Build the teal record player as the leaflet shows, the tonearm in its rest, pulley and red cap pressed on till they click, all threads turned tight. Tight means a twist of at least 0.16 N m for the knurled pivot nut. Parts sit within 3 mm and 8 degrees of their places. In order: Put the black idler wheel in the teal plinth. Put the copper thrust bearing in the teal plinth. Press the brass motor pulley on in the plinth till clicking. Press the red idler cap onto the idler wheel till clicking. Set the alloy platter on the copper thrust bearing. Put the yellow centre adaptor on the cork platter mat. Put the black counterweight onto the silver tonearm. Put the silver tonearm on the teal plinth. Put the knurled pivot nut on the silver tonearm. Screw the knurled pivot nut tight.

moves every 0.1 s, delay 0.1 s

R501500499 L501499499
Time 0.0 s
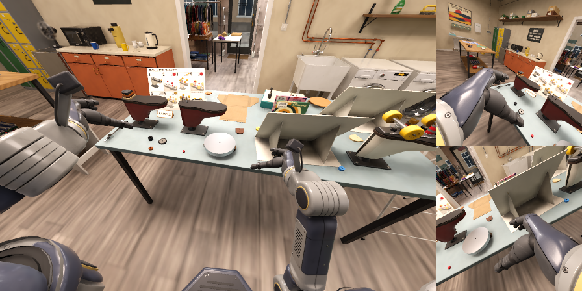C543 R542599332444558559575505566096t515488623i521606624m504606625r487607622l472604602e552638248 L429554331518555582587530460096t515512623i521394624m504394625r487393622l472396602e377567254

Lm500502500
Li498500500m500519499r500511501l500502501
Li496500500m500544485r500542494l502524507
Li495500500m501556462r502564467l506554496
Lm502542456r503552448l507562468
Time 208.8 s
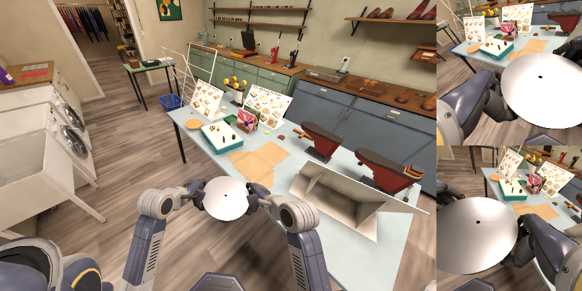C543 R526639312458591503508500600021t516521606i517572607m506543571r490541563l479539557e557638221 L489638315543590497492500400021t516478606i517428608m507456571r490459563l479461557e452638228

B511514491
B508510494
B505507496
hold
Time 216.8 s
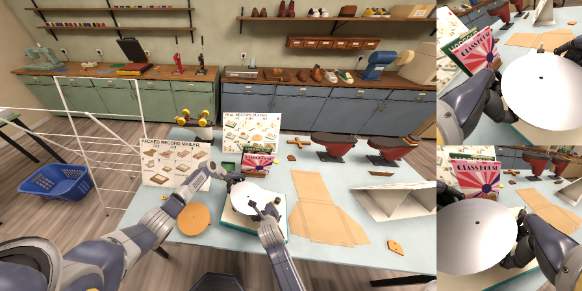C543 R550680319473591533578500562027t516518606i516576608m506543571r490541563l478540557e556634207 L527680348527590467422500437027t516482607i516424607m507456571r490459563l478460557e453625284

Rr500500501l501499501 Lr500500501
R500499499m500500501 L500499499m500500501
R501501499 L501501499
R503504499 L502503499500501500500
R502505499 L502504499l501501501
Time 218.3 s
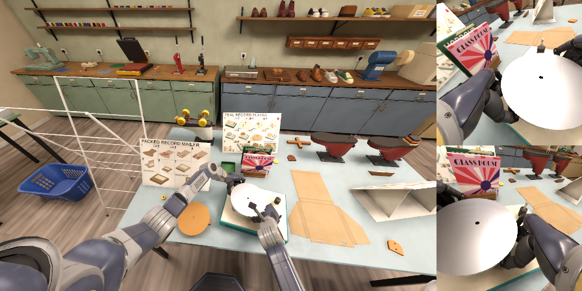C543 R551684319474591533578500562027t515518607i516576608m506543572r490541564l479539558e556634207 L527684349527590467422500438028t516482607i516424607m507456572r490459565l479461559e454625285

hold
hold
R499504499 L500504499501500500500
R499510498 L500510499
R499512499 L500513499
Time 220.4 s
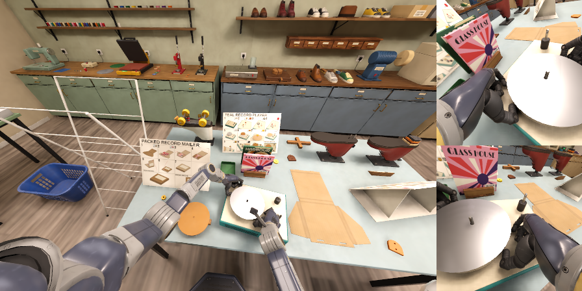C543 R553690317474591533578500562029t516516607i516577607m506543574r490541566l479539559e556633205 L525690351527591467422501438030t516484607i516423607m507456574r490459566l479461560e456623288

L500500499
hold
hold
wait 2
Le505501498
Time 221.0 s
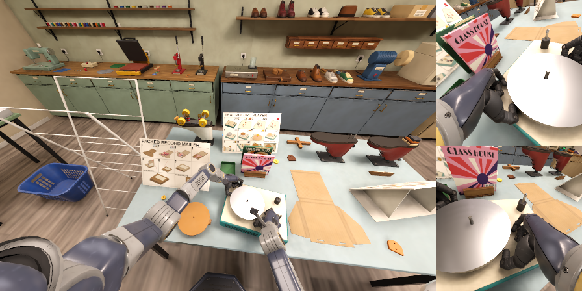C543 R553690317474591533578500562029t516516607i516577607m506543574r490541566l479539559e556633205 L525690351527591467422501438030t516484607i516423607m507456574r490459566l479461560e457623288

Le509502496
hold
Le508501497
R501497497 L498496500
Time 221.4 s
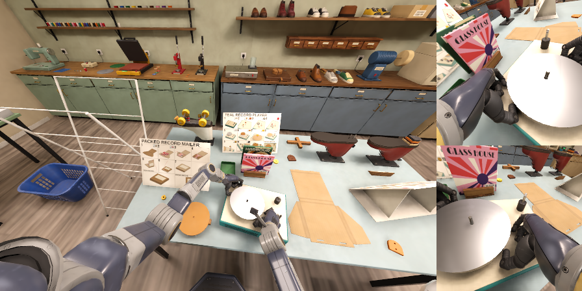C543 R553690317474591533578500562029t516516607i516577607m506543574r490541566l479539559e556633205 L525690351527591467422501438030t516484607i516423607m507456574r490459566l479461560e459623286

R502493496 L497493502
R502484496 L497483502
R501474497 L498473501
R500468498 L498468500
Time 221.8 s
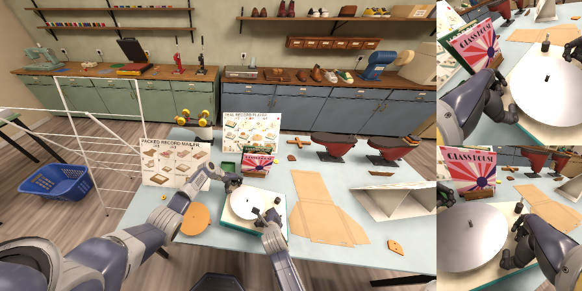C543 R554684316474591533578500562029t516516607i516577607m506543574r490541566l479539559e556633203 L524683352527591468422501438030t516484607i516423607m507456574r490459566l479461560e459624285

R499467498 L499467499
R499472499 L500471499499500500500
R500479499 L499478499
R496489501500496500500 L494488496500497500500
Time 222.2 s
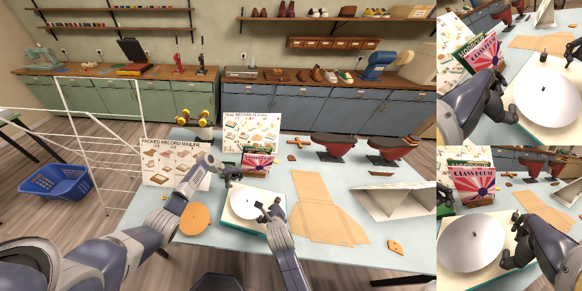C543 R554672315474591533578500562029t516516607i516577607m506543574r490541566l479539559e556632203 L524672353527591467422500437030t516484607i516423607m507456574r490459566l479461560e457625284

R490496503500492500500 L488496491500492500500
R483499506500488500500 L480500485500488500500
R478500507500484499500 L474500481500484500500
R476500508501482500500 L471501479500482500500
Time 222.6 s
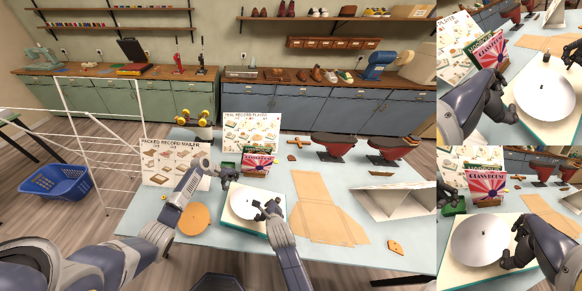C543 R548671317469591529568500573029t516516607i516577607m506543574r490541566l479539559e557633204 L518670348531591472432500427030t516484607i516423607m507456574r490459566l479461560e454630276

R476500509500482500500 L471501479500482500500
R475500509500482500500 L471501480499482500500
R475501509500482500500 L471501480499482500500
R475501509500482500500 L472501479500482500500
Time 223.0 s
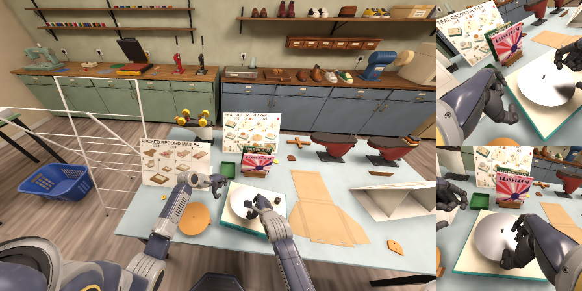C543 R536671322462591518543500590029t516516607i516577607m506543574r490541566l479539559e558636211 L504671339538591482458500409030t516484607i516423607m507456574r490459566l479461560e450638252

R476500509500481500500 L472501479500482500500
R476500509501481501500 L472501479500482500500
R475500509501482501500 L472500478500482500500
R475500509500482500500 L472500479500482501500
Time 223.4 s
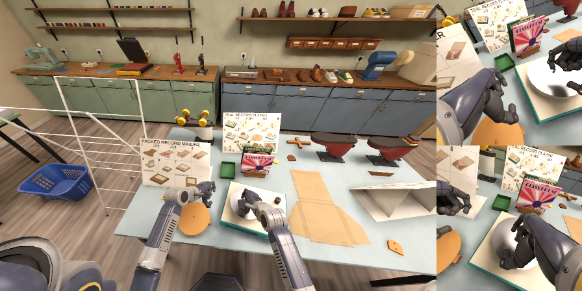C543 R526672325459591508519500598029t516516607i516577607m506543574r490541566l479539559e558637218 L493671331542591493481501402030t516484607i516423607m507456574r490459566l479461560e449639237

R475500509500482500500 L472501479500482501500
R475500509500482500500 L472501479500482500500
R475500508500482500500 L472501479500482500500
R475500508500481500500 L472501479499482500500
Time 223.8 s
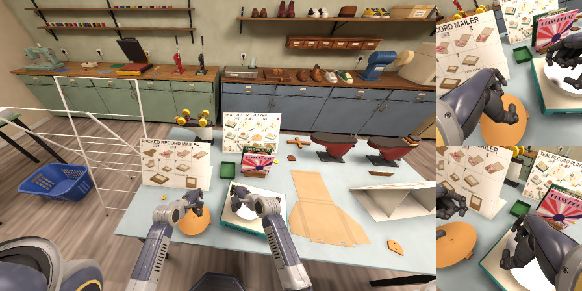C543 R514672329458591495488500599029t516516607i516577607m506543574r490541566l479539559e555639231 L479672322542591506513501401030t516484607i516423607m507456574r490459566l479461560e451634215

R475500509500481500500 L473501479499482500500
R475500509500482500500 L473501479500482500500
R475500509500482500500 L473501479500482500500
R475500509501482500500 L472501479500482500500
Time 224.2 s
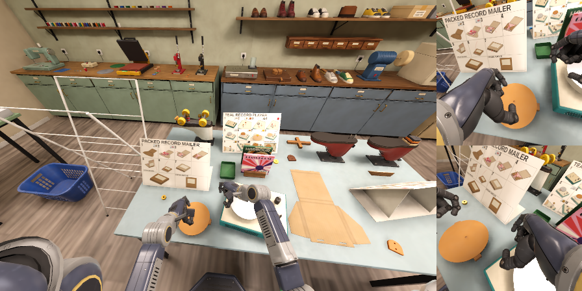C543 R502672333462591483460500592029t516516607i516577607m506543574r490541566l479539559e553638244 L467672313539591517540500408030t516484607i516423607m507456574r490459566l479461560e455627202

R475500509501482501500 L473501479500482500500
R475502508500482501500 L474502479500482501500
R476504508500482500500 L476505481500482501500
R479513505500486500500 L481513486500485500500e518488492
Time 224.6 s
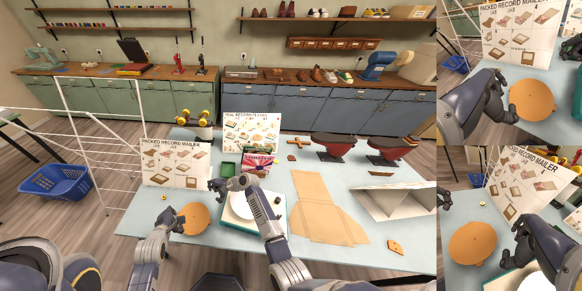C543 R492674337467591473436500577029t516516607i516577607m506543574r490541566l479539559e549635259 L455673305533591527563500423030t516484607i516423607m507456574r490459566l479461560e466619193

R483523502500491500500 L488524491500490500500e507496498
R488534498500495500500 L495535496500495500500e503504505
R493541496 L500542500e503509511
R496537495 L503537502e500510512
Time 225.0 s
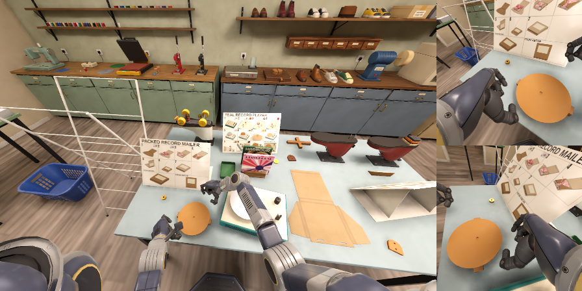C543 R486685337470590469429501570029t516516607i516577607m506543574r490541566l479539559e548632263 L452685303530591530570500429030t516484607i516423607m507456574r490459566l479461560e467619193

R497527496 L504526502e499508510
R499515497 L503514501
hold
hold
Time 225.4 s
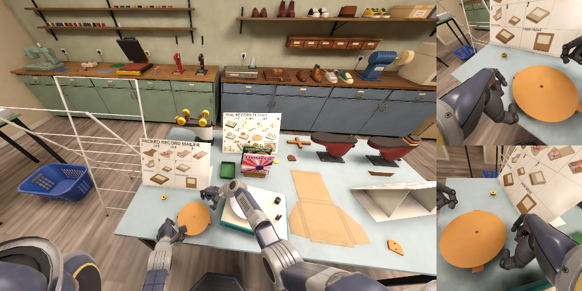C543 R485696336470591470429500571029t516516607i516577607m506543574r490541566l479539559e546632264 L453695304530591530570500429030t516484607i516423607m507456574r490459566l479461560e467622197

hold
hold
L500500499
R500502499 L500503499
R500509499 L500510499
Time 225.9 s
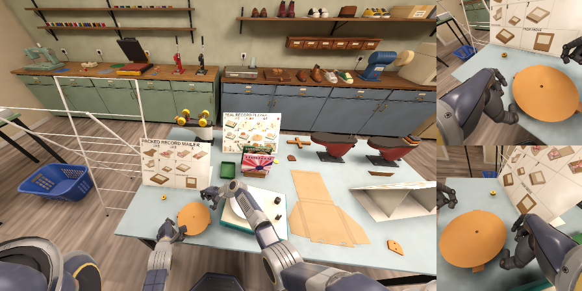C543 R485696336470591470430500571029t516516607i516577607m506543574r490541566l479539559e546632264 L453695304530591530570500429030t516484607i516423607m507456574r490459566l479461560e468622197

R500516499501500500500 L500517499
R500521499 L501521500
R499521498 L502521501e500506509
R497515496 L503515502e499505508
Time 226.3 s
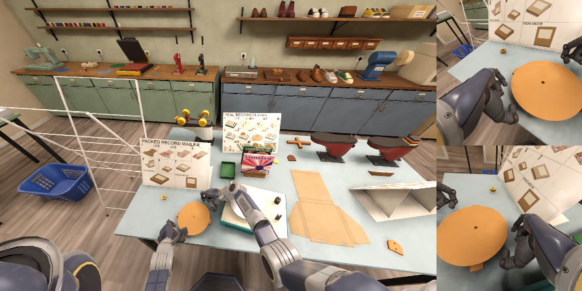C543 R485703336470591471429500571029t516516607i516577607m506543574r490541566l479539559e545631267 L453703304530591530570500429030t516484607i516423607m507456574r490459566l479461560e468624201

R496508494 L504508503e500504506
R496502495 L505503503e501503504
R496500495 L505500503e500502504
R496499495 L504500503e500502503
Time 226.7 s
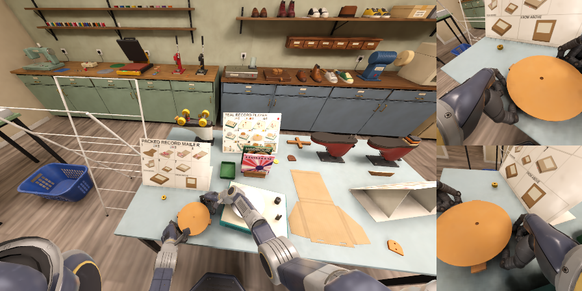C543 R483707334470591471430500571029t516516607i516577607m506543574r490541566l479539559e544631266 L455707306530591530570500429030t516484607i516423607m507456574r490459566l479461560e468626203

R497500495 L504500503e500502503
R498500497 Le499501501
hold
hold
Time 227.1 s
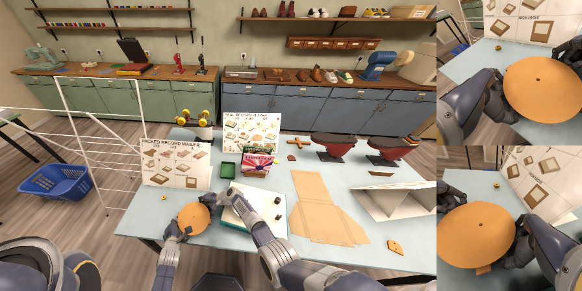C543 R482707333470591471429500571029t516516607i516577607m506543574r490541566l479539559e544631265 L456707307530591530570500429030t516484607i516423607m507456574r490459566l479461560e468626203

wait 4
L501500499
hold
hold
R500495498 L501495500
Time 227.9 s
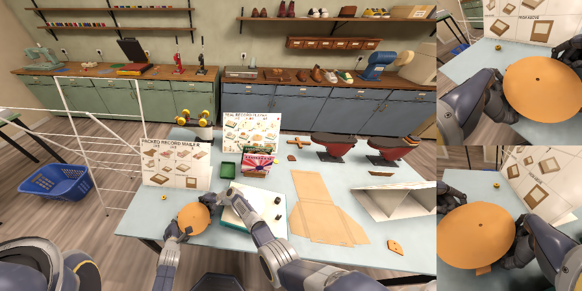C543 R482707333470591471430500571029t516516607i516577607m506543574r490541566l479539559e544631265 L456707307530591530570500429030t516484607i516423607m507456574r490459566l479461560e468626203

R500490498499500500500 L501490501
R500485498 L501485500
R500479499 L500479499
R500471498 L500471499
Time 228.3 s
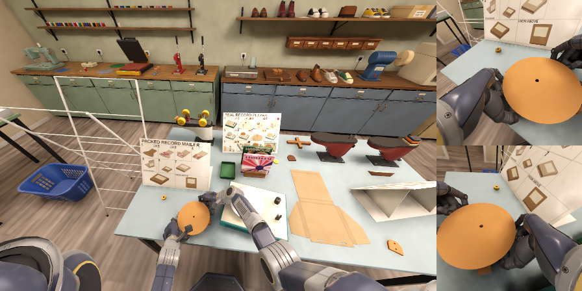C543 R482703332470591470430500571029t516516607i516577607m506543574r490541566l479539559e545632264 L457703307530591530570500429030t516484607i516423607m507456574r490459566l479461560e467625202

R500465499 L500466500
R501464498 L501464500
R502465498500501500500 L502465499500501500500
R505468497500503500500 L504468499500503500500
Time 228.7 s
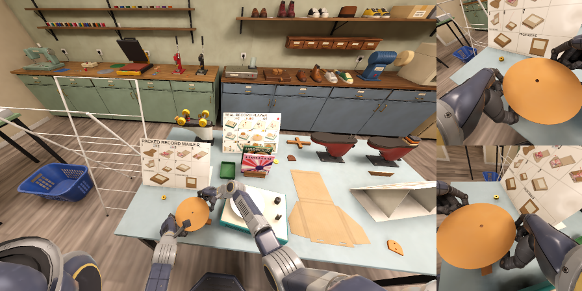C543 R482687332470591470430500571029t516516607i516577607m506543574r490541566l479539559e547634259 L457687308530591530570500429030t516484607i516423607m507456574r490459566l479461560e465622197

R508472496500504500500 L504472500500504500500
R513476495500506500500 L507476501500506500500
R517479493499508500500 L511479502500508500500
R521484490499510500500 L514484502501511500500
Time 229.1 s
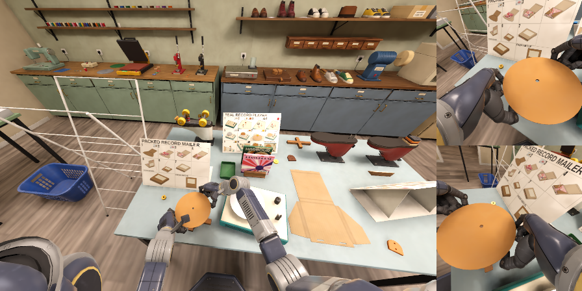C543 R487676331468591473436500577029t516516607i516577607m506543574r490541566l479539559e550636253 L459676308532591527565500424030t516484607i516423607m507456574r490459566l479461560e461622195

R525488489500512500500 L515488502501512500500
R526490488500513500500 L516489503500513500500
R526490488500513500500 L517490503500513500500
R526490488500513500500 L518490503500513500500
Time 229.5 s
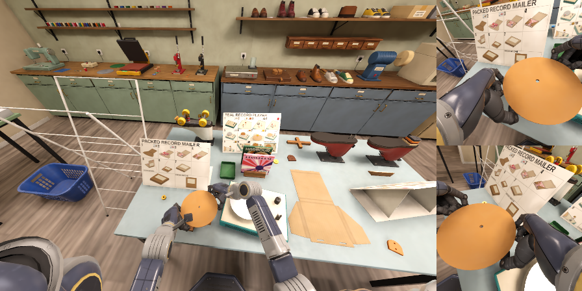C543 R497670327463591479451500587029t516516607i516577607m506543574r490541566l479539559e553639241 L466670309537591521549500413030t516484607i516423607m507456574r490459566l479461560e454624197

R525490488500513500500 L518490504500514500500
R525491487500512500500 L518490504500514500500
R524491486500513500500 L519490504500513500500
R524490486499513500500 L519490504500513500500
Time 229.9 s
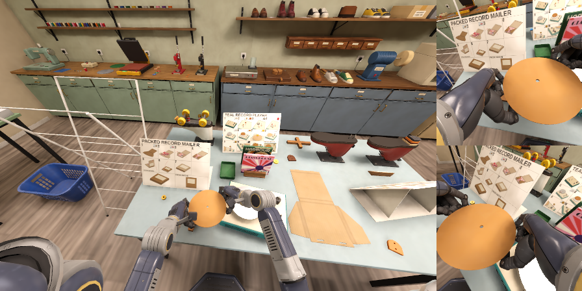C543 R507667323460591486467500594029t516516607i516577607m506543574r490541566l479539559e555639232 L473667311540591514533500406030t516484607i516423607m507456574r490459566l479461560e449627201

R524490487499513500500 L519490504500513500500
R523491487500513500500 L520490504500513499500
R522491486500513500500 L521490504500513499500
R521491486500513500500 L520491504500513500500
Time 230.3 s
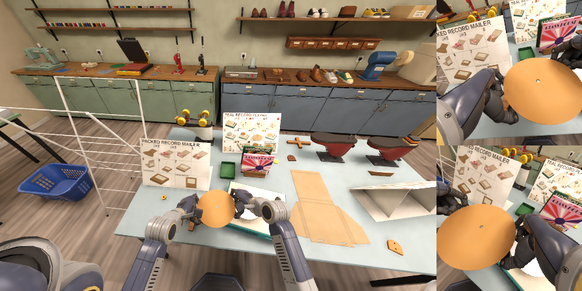C543 R517662317458591494487500599029t516516607i516577607m506543574r490541566l479539559e557638221 L482662313542591506514500401030t516484607i516423607m507456574r490459566l479461560e447631209

R519491488500512500500 L519491503500512500500
R515493490500509500500 L516493502500510500500
R511495493500506500500 L511495502500507500500
R505497496500503500500 L505497501
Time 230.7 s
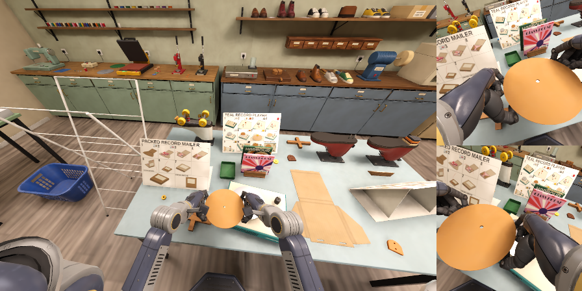C543 R526659313457590502506500600029t516516607i516577607m506543574r490541566l479539559e558635211 L491659315542591497494500400030t516484607i516423607m507456574r490459566l479461560e446635219

R501499498
hold
R500500499
R501500500 L501500499501501500500
R507503503500501499500 L507502504501502500500
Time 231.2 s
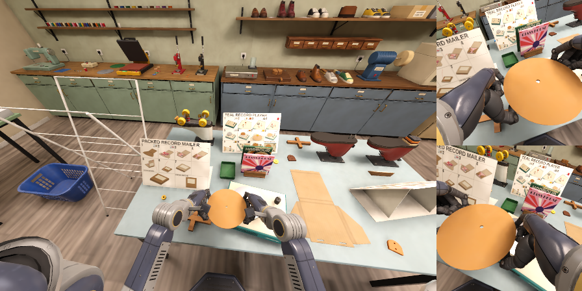C543 R527658312457590503507500600029t516516607i516577607m506543574r490541566l479539559e558635210 L492658315542591497493500400030t516484607i516423607m507456574r490459566l479461560e446635219

R513506507500503499500 L514505510500503499500
R520508512500504500500 L521507517500504499500
R525510515500505500500 L526510521500505500500
R527511516500506500500 L528511523501505500500
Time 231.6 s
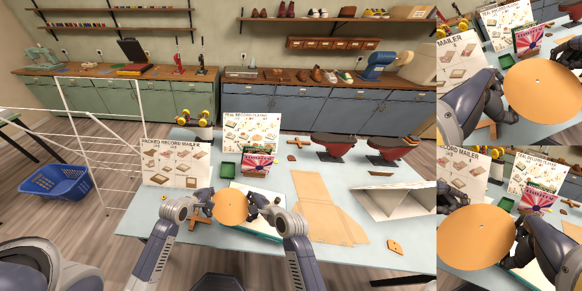C543 R533661316458591504511500599029t516516607i516577607m506543574r490541566l479539559e557636212 L497660320543590495489500401030t516484607i516423607m507456574r490459566l479461560e447637226

R527511515500506500500 L529511522501505500500
R527511514500505500500 L528510521500506500500
R527511514500505499500 L528510522500506500500
R526512514500506499500 L527512521501505500500
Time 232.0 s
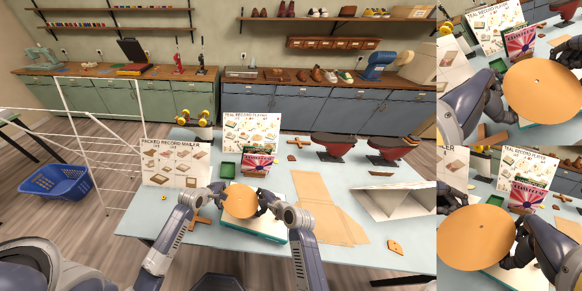C543 R546667324459591508520501598029t516516607i516577607m506543574r490541566l479539559e554637219 L511666331542590491479500402030t516484607i516423607m507456574r490459566l479461560e450639244

R523513513500505500500 L524513519501504500500
R515517508500503500500 L516517512501503500500
R508520504501502499500 L508521506
R503520500 L502520501500500499500
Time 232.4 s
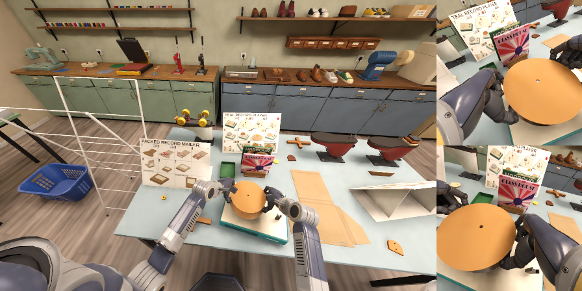C543 R554672328459591510526501597029t516516607i516577607m506543574r490541566l479539559e554638222 L520672338541591489473500404030t516484607i516423607m507456574r490459566l479461560e451638251

R500517498 L500516499
R499510499500500500500 L499510499
L499503499
hold
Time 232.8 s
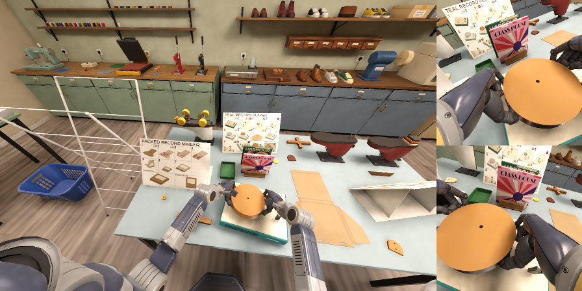C543 R555680329460591511526500596029t516516607i516577607m506543574r490541566l479539559e554638222 L521679339541590489473500404030t516484607i516423607m507456574r490459566l479461560e452638252

hold
hold
hold
hold
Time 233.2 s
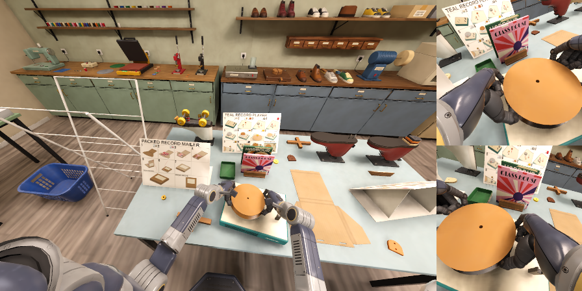C543 R555680329460591511526500596029t516516607i516577607m506543574r490541566l479539559e554638222 L520679338542590489473500404030t516484607i516423607m507456574r490459566l479461560e452638252

L499499499
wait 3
R500502499 L500503499
R500505499 L500506499500500501500
R500506499 L500507499
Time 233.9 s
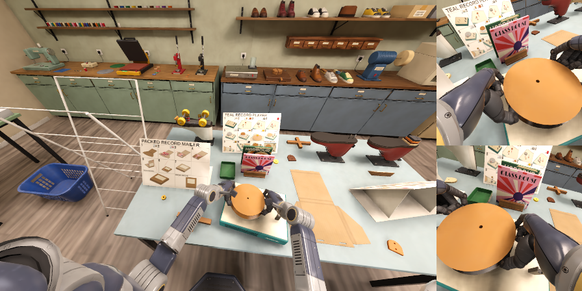C543 R555680329460591511526500596029t516516607i516577607m506543574r490541566l479539559e554638222 L520680338542590489473500404030t516484607i516423607m507456574r490459566l479461560e452638252

R500506499 L500506500
L500504499
hold
R499500499501500500500
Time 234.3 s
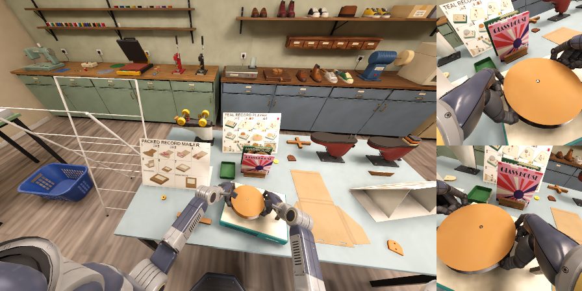C543 R555683329460591511526500596029t516516607i516577607m506543574r490541566l479539559e554638222 L521683338541591489473500404030t516484607i516423607m507456574r490459566l479461560e452638252

hold
hold
R500499499
R501499499 L498499500
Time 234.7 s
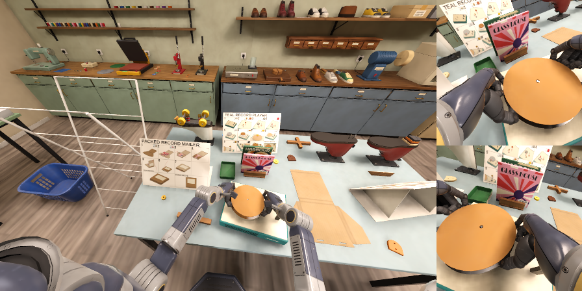C543 R555683329460591511526500596029t516516607i516577607m506543574r490541566l479539559e554638221 L521683338541591489473500404030t516484607i516423607m507456574r490459566l479461560e452638252

R503499498 L497499500
R503499498500501501500 L496499500
R503499498 L496500500
R503499498500500500500 L496499500
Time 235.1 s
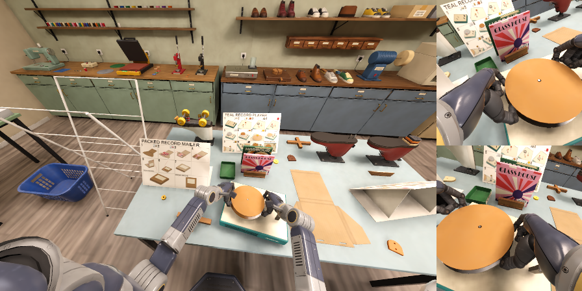C543 R556683329459590512527500596029t516516607i516577607m506543574r490541566l479539559e553638221 L519683339541591489473500404030t516484607i516423607m507456574r490459566l479461560e452638252

R503499498 L496499500
R503499498 L497500500
R502500499 L497500500
R502500499 L497500500
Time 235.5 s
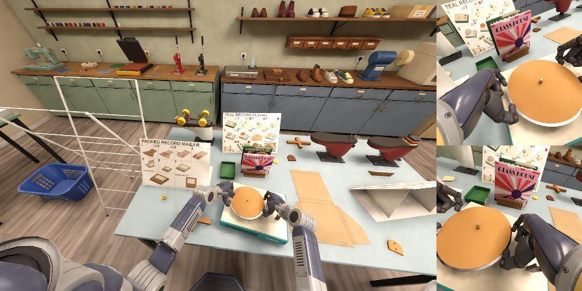C543 R557683328459591511527500596029t516516607i516577607m506543574r490541566l479539559e553638221 L518683339541591489473500404030t516484607i516423607m507456574r490459566l479461560e451638251

R502500498 L497501500
R502500498 L497501500
R501501499
R500500499 L498500499
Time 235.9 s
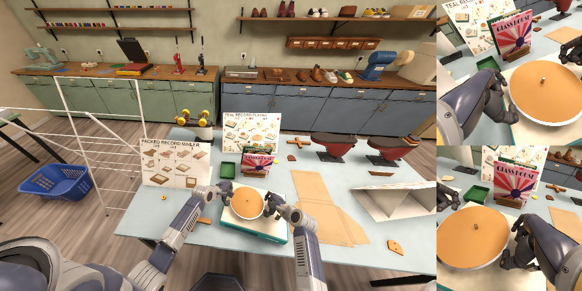C543 R558683328459591511527500596029t516516607i516577607m506543574r490541566l479539559e553638222 L517683340541591489473500404030t516484607i516423607m507456574r490459566l479461560e451638251

L499500499
hold
R500500499
R500499499 L500498499
R501494499 L498493499
R502488499 L497487500
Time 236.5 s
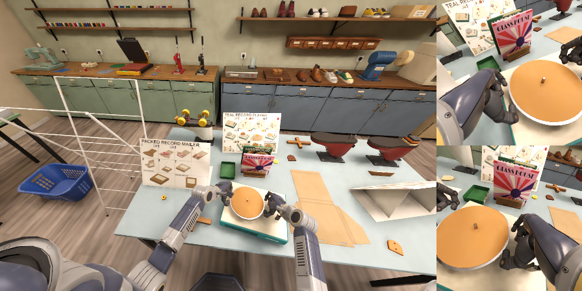C543 R559683328459591511527500596029t516516607i516577607m506543574r490541566l479539559e553638221 L517683340541591489473500404030t516484607i516423607m507456574r490459566l479461560e451638251

R502479499 L497479500
R501474498 L498474499
R501477498 L499477499
R500482498t500501500i500499500 L498482499
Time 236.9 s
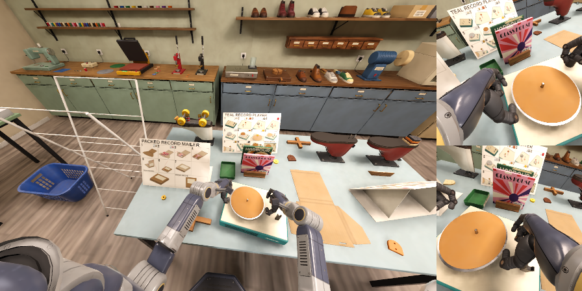C543 R559674328459591512527500596029t516516607i516577607m506543574r490541566l479539559e553638222 L516674340541591489473500404030t516484607i516423607m507456574r490459566l479461560e451638252

R499482495 L491484495500499500500
R499478490 L483483491500496500500
R498471483 L474479485500494500500
R498463479500500499500 L466474482500493500500
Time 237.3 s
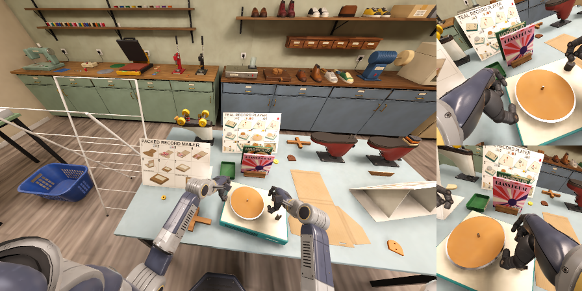C543 R559665325459591512527500596028t516517607i516577607m506543574r490541566l479539559e553638220 L511666337541591491477500403030t516484607i516423607m507456574r490459566l479461560e450639246

R497459477 L463472480500493500500
R497458477499500500500 L462471481500493500500
R497458477499500500500 L462471481499493501500
R498458478 L462471481499493501500
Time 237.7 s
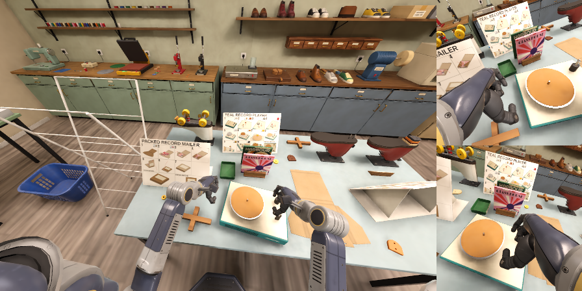C543 R559647315460591512528500596028t516517607i516577607m506543574r490541566l479539559e552637219 L495654330542591496488501401030t516484607i516423607m507456574r490459566l479461560e449639236

R498460479 L462471481500492501500
R498463480499500500500 L462471480500492500500
R498472484 L462471480499493500500
R498481489500500500500 L463471481499493501500
